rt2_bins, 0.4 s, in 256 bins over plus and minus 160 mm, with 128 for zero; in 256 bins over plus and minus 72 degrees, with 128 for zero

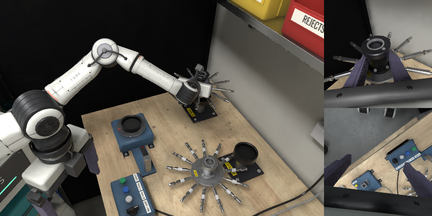R 370 49 324, 0 0 -100, 0 100 0, 128. L 481 735 190, -1 90 -44, 100 1 0, 44. Camera 650 -131 862, -27 67 -70, 92 38 1

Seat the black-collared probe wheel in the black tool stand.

0 128 128 128 128 128 128 0 133 133 120 128 128 128 196
